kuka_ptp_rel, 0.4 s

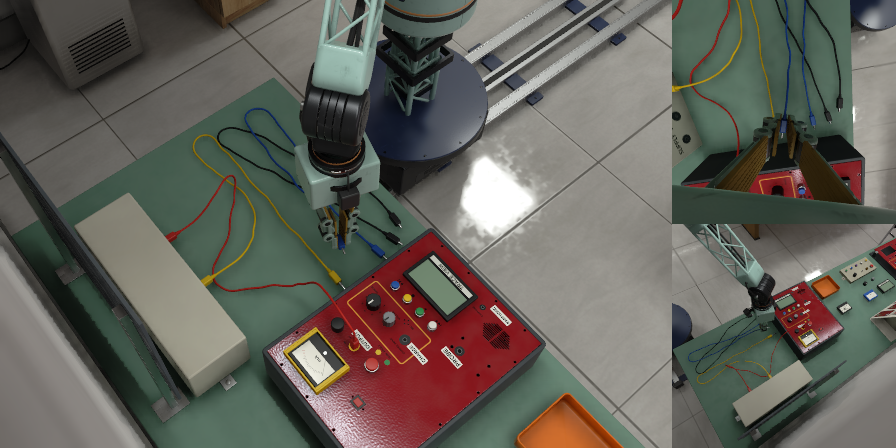R joints -37 48 90 2 40 -37, 725 530 104, 1 4 -100, -95 31 0, 12. Torso joints 156. Base. Camera 1180 1069 1356, -32 -39 -87, -78 63 1

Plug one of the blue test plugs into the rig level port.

PTP_REL {A1 1.83, A2 0.22, A3 -3.38, A4 -0.63, A5 2.85, A6 14.64}
GRIP(0.0)
